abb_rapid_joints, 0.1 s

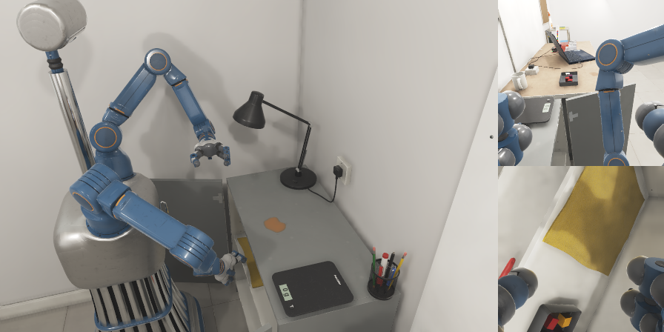R joints 44 91 13 101 -33 -37 -57, 430 -116 621, 59 41 -70, 57 40 72, 65, tips 0 -44 116, 15 43 117, -15 43 117. L joints 5 37 0 123 75 69 -68, 391 -25 1092, -3 -100 -8, -100 3 0, 82, tips 0 53 116, 15 -51 117, -15 -51 117. Torso joints 216. Camera 274 -1136 1760, 19 82 -53, 97 -24 -4
T_ROB_R: MoveAbsJ [44.3,91.3,12.8,100.7,-33.5,-36.7,-57.0], vmax, fine, tool0;
T_ROB_R: g_MoveTo 64.8;
T_ROB_R: Set_thumb [0.0,-44.3,116.0];
T_ROB_R: Set_index [15.3,43.1,117.4];
T_ROB_R: Set_middle [-15.3,43.1,117.4];
T_ROB_L: MoveAbsJ [4.9,36.9,0.5,122.8,74.8,69.1,-67.7], vmax, fine, tool0;
T_ROB_L: g_MoveTo 81.5;
T_ROB_L: Set_thumb [0.0,53.0,116.1];
T_ROB_L: Set_index [15.2,-51.1,117.4];
T_ROB_L: Set_middle [-15.2,-51.1,117.4];
Set_torso [215.6];

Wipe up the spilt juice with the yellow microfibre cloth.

T_ROB_R: MoveAbsJ [43.9,90.6,12.7,101.7,-33.0,-37.1,-56.9], vmax, fine, tool0;
T_ROB_R: g_MoveTo 65.2;
T_ROB_R: Set_thumb [0.0,-44.1,115.8];
T_ROB_R: Set_index [15.3,42.9,118.1];
T_ROB_R: Set_middle [-15.3,42.9,118.1];
T_ROB_L: MoveAbsJ [4.4,36.2,0.2,122.8,74.9,69.2,-67.0], vmax, fine, tool0;
T_ROB_L: g_MoveTo 81.6;
T_ROB_L: Set_thumb [0.0,53.3,116.1];
Set_torso [196.6];
